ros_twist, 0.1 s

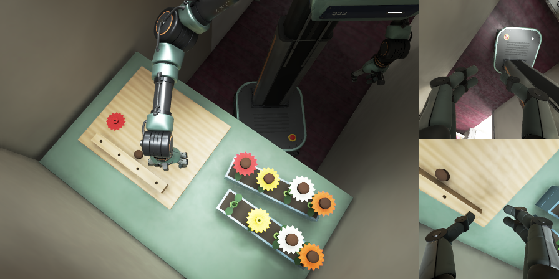R 422 -521 157, 4 2 -100, -7 100 2, 51, tips 0 -34 145, 12 34 147, -12 34 146. L 57 258 10, 0 2 -100, 1 -100 -2, 39, tips 0 29 145, 12 -28 147, -12 -28 147. Base. Camera 608 -400 1168, -25 1 -97, 2 100 1

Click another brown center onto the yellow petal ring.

right_twist: {linear: {x: -0.010, y: -0.019, z: -0.006}, angular: {x: 0.00, y: 0.00, z: 0.00}}
right_gripper: {position: 0.051}
right_thumb: {thumb_x: 0.000, thumb_y: 0.000, thumb_z: 0.000}
right_index: {index_x: 0.000, index_y: 0.000, index_z: 0.000}
right_middle: {middle_x: 0.000, middle_y: 0.000, middle_z: 0.000}
left_twist: {linear: {x: -0.009, y: -0.016, z: 0.005}, angular: {x: 0.00, y: 0.00, z: 0.00}}
left_gripper: {position: 0.040}
left_thumb: {thumb_x: 0.000, thumb_y: 0.000, thumb_z: 0.000}
left_index: {index_x: 0.000, index_y: 0.000, index_z: 0.000}
left_middle: {middle_x: 0.000, middle_y: 0.000, middle_z: 0.000}
cmd_vel: {linear: {x: -0.071, y: -0.138}, angular: {z: -0.01}}
